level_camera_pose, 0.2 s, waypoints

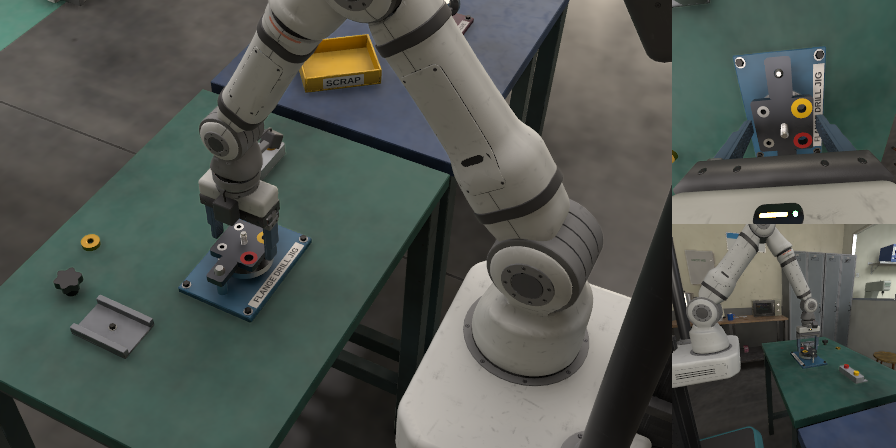R -147 1038 968, 0 100 0, 88 0 -47, 86. Base. Camera 1099, 0 72 69, 100 0 0
R463760492500600500588500453086 B500500500

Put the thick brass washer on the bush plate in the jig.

R463755492499600500588501453046
